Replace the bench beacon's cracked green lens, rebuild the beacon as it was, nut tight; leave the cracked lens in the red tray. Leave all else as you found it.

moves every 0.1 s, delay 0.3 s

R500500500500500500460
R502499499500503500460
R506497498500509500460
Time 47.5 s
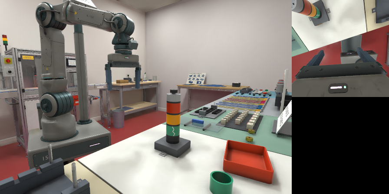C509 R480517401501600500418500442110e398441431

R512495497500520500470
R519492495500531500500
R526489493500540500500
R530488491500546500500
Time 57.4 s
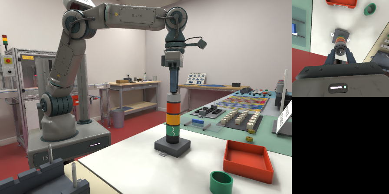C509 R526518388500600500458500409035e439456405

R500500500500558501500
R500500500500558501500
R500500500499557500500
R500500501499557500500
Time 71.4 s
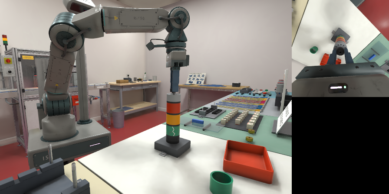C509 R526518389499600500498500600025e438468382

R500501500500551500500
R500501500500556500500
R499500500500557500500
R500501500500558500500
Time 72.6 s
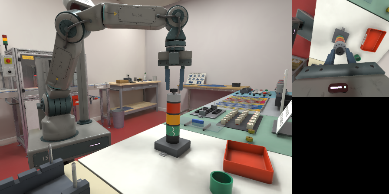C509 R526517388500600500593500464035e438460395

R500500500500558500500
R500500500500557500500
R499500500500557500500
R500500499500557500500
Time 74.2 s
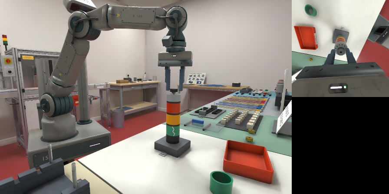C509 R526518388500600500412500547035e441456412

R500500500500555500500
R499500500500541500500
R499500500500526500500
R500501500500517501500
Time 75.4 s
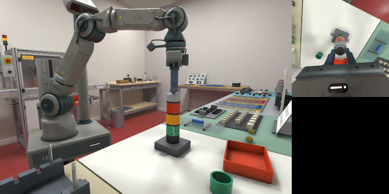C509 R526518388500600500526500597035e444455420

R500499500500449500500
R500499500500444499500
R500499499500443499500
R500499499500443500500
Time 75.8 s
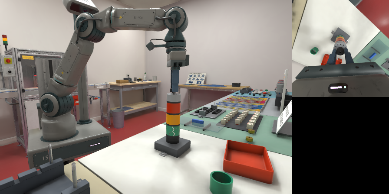C509 R526518388500600500494500600026e444456419

R500499499500443500500
R500499499501443499500
R501499499501442499500
R501499498500442500500
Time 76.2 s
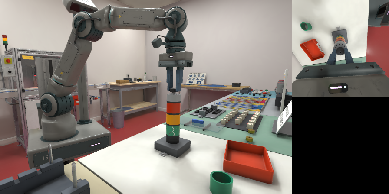C509 R526518389500600500424500565026e442455416

R501499498500442499500
R502499498500443499500
R502499498500443499500
R502499499500443499500
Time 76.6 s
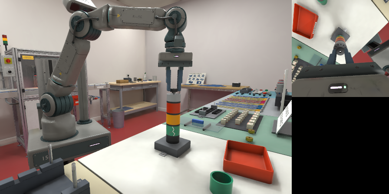C509 R526518389500600500401500489026e441455413

R502499499500442499500
R503499499500442499500
R503498499501443499500
R503498499501443499500
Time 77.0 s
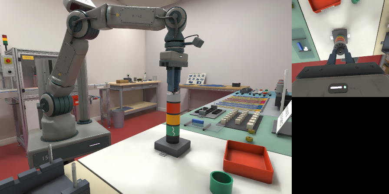C509 R526518388499600500440500420026e440456409

R503498500501442499500
R503498500501442499500
R503498500501443499500
R503498501501443499500
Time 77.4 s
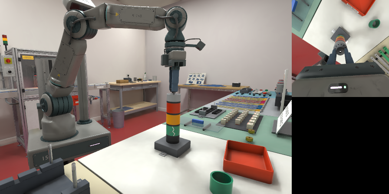C509 R526518388499600500517500401026e439456406

R502498501501442499500
R502498501501442500500
R502498501501442500500
R501498502501443500500
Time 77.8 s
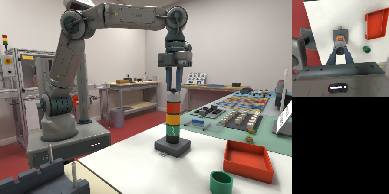C509 R526518388499600499583500445026e439457402

R501498502501443500500
R501497502501442500500
R500497502501442500500
R500496501501442500500e500508485
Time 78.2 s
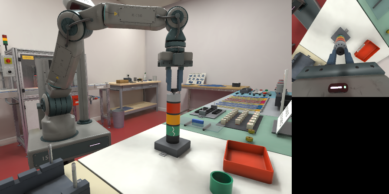C509 R526518388500600499597500523026e438459398

R500496501500445500500e501509484
R500498500500457500500
R500499501500469501500e502513481
R500499500500479500500e503521472
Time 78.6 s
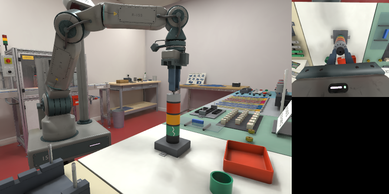C509 R526517388500600500549500587026e438461393

R500500499501489500500
hold
hold
hold
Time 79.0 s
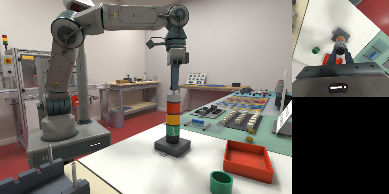C509 R527516389500600499501501600026e438467384

hold
R500495500e501501498
R499490500500502500500e501501499
R497488498500508500500e499498501
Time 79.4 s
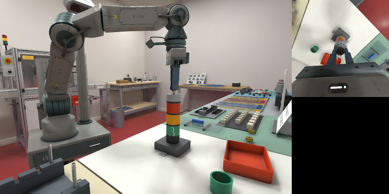C509 R527516388500600500499500600026e438468383

R494489495500517500500
R488494489500530500500
R482502484500541500500
R480511482499547500500
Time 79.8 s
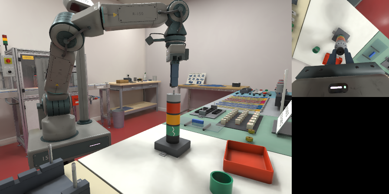C509 R526513388500600500506500600026e438468382

R482518483499549500500
R485524485500550500500
R488527486500551500500
R489528487500551500500
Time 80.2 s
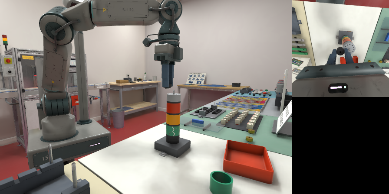C509 R519515381500600500560500580026e431463384

R491529489500550500500
R492530491500550500500e497497504
R493531491499550500500e500498503
R493531491499551500500
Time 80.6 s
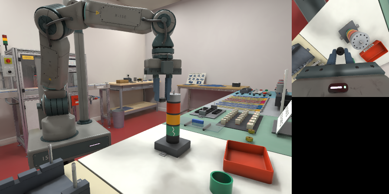C509 R514526376500600500598500520026e427459387

R493531491500551500500
R492532492500551500500
R492532491500550500500
R492531491499550500500
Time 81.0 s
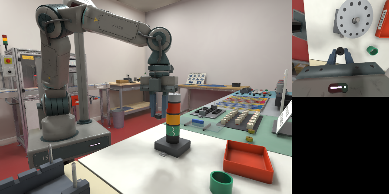C509 R511539372500600500587500450026e426458388

R492531491499550500500
R492532492500550500500
R492532493500549499500
R494528495500543500500
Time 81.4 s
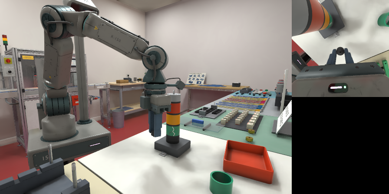C509 R508552368500600500532500405026e429458390

R496523497500535500500
R498518499500521500500
R499515500
R500510500
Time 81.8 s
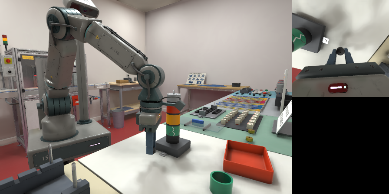C509 R505564366500600500468500405026e433459391

R501507500500500500500
R500503500
hold
hold
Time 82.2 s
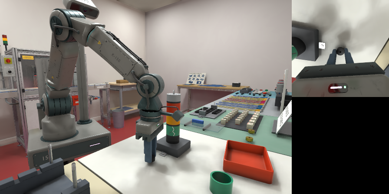C509 R505570365500600500457500410026e435461390

hold
R500500500500500500540
R500500500500500500540
R500500500500500500540
R500500500500500500514
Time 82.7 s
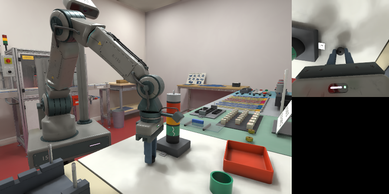C509 R504571365500600500457500410026e436461390

hold
hold
hold
hold
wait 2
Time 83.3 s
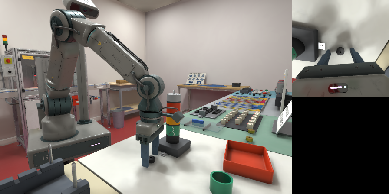C509 R505571365500600500457500410066e436461390

R500496500
R500489500
R501483500498498496500
R502481500495494490500
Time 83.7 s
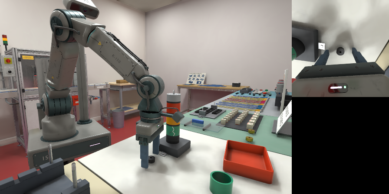C509 R505571365500600500457500410076e436461390

R503479502493490484500
R505477505492488479500
R506477510492488477500
R507478517494487477500
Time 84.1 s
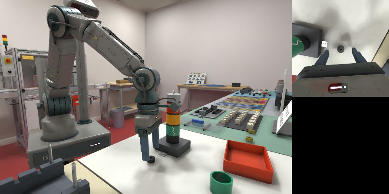C509 R505564365509600496462500408076e432458393

R508482523495487477500
R509486527496487476500
R512488530497487476500
R517486531498487476500
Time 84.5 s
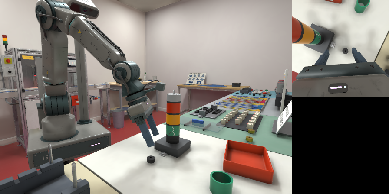C509 R508555371541591491479500402076e418450400

R524485528499487477500
R530486522500488478500
R530490514501491484500
R524496506501496492500
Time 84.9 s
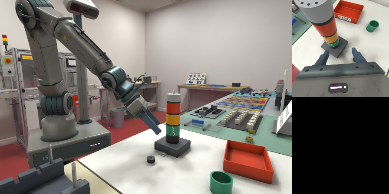C509 R513549383570572497497499400076e406449395

R516498503
hold
R501500500
hold
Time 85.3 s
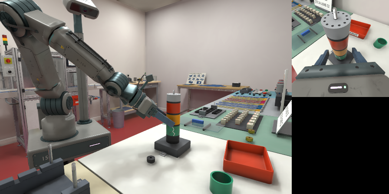C509 R524546388582558505507499400076e405458379

hold
hold
R502500500500500500484
R504500500
R506501500
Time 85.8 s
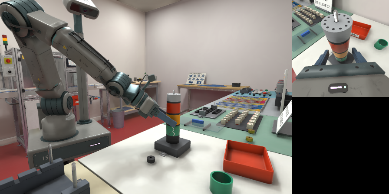C509 R525546388582558505506500400076e407458379

R505501500
hold
R501500500
hold
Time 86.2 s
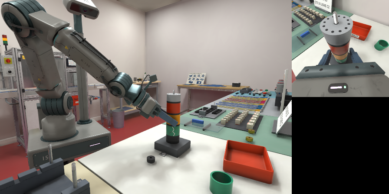C509 R527546388582558505506500400060e408458379

hold
hold
R500500500500500500460
R500500500500500500460
R500500500500500500460
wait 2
R500500500500500500460
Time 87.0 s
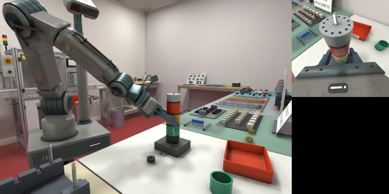C509 R527546388582558505506500400060e409458379

R499500500500500500490
R499500500500500500490
R500498500500500500490
R500494500
R500487500
R499479500
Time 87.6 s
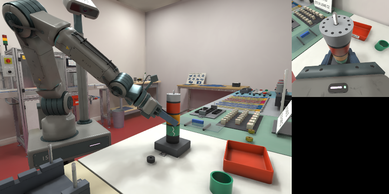C509 R527546388582558505506500400049e409459379

R500472500
R500469500
R500468500
R500467500
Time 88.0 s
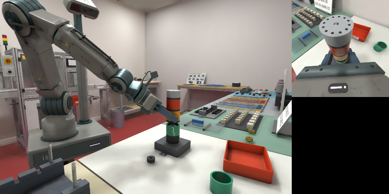C509 R527541388581558505506500400049e407457382

R500467500
R500468500
R500470501
R500471501
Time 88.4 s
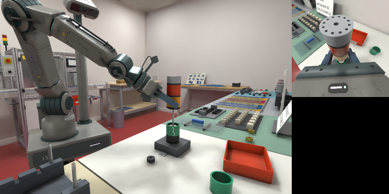C509 R527528388581558505506500400049e401452388

R500475500
R500483500
R500490500
hold
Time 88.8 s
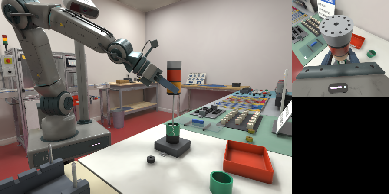C509 R527516388582558505506500400049e397450393

hold
hold
R500499503
R501499507
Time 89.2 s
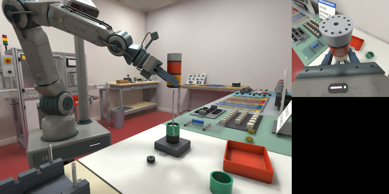C509 R527511388582558505507500400049e396449395

R503499513
R504501518500499500500
R504505523
R504511524
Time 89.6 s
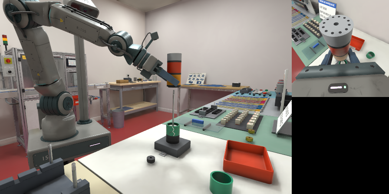C509 R528511390582557505506500400049e396448395

R505516522
R504520520500499500500
R503522518
R503524517
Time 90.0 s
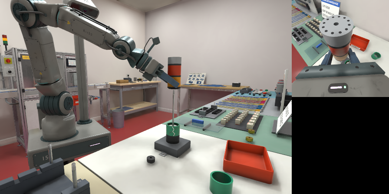C509 R529514399582558506507500400049e399447400

R503525516
R503525515
R502524514
R502524514
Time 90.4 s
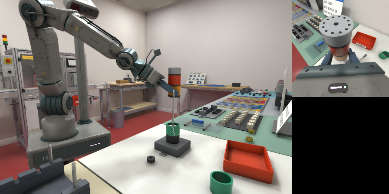C509 R531523407582558507508500400049e405447401

R502525514
R503525514
R503525514
R502525515
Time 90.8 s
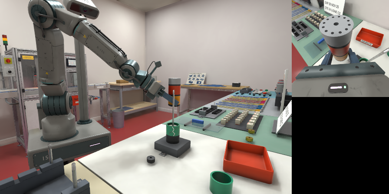C509 R532534413581558507508500400049e412448402

R502525515
R502525515501500499500
R503525515
R502525514
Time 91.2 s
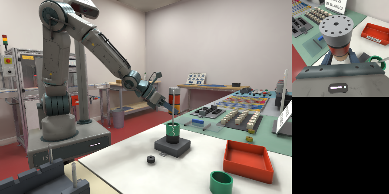C509 R533545419581558506508500400049e421450402

R502524515500501500500
R502524514
R502524511
R501523507500501500500
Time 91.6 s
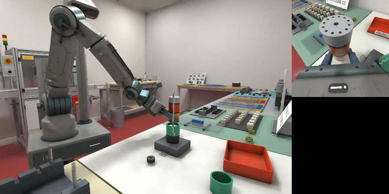C509 R535556425582557507508500400049e431454400

R500519503
R500514501
R500509500
R500505500
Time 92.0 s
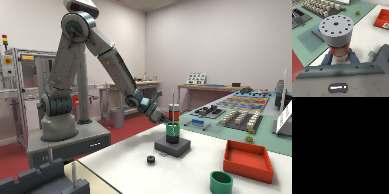C509 R535566429582557505507500400049e441460399

R500503500
hold
hold
hold
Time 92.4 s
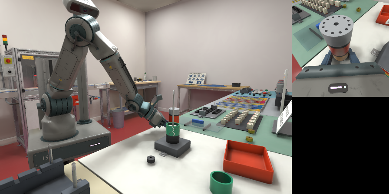C509 R535569429582557505507500400049e444463397

hold
R500501500500500500517
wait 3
R495499499
R489497499
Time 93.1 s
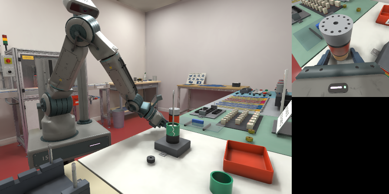C509 R535570429582557505507500400066e445463397

R481494498500500501500
R474492497500501502500
R470490488500503503500
R470486474500504505500
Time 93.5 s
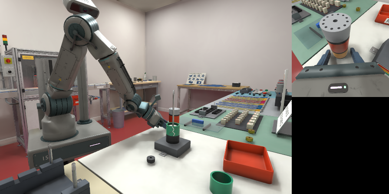C509 R533569429582557505506500400066e444462397

R474483461500504506500
R479482451500504507500
R486483447500502506500
R493483444499499505500
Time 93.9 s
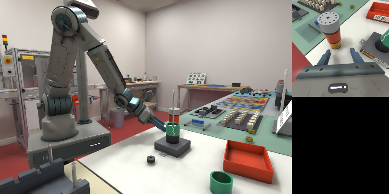C509 R521564421579562502502500400066e432455400

R501485447499497503500
R509487453500496502500
R515490466500496501500
R520494481500497500500
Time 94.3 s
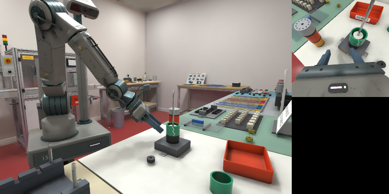C509 R516556400574568501501500400066e416450397

R521497495
R520499501
R513500501
R506500501
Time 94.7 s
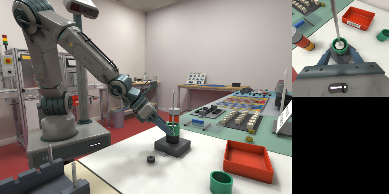C509 R523553388573568505506500400066e411455385

hold
hold
R500500500
hold
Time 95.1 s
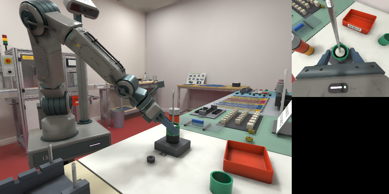C509 R527553388573568505506500400066e416456385

hold
R500500500500499500493
hold
R500500500500500500493
hold
R500500500500500500493
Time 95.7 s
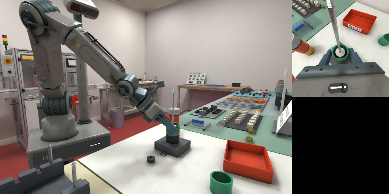C509 R527553388573568505507500400059e416456385

hold
R499500500500500500493
hold
R500495500
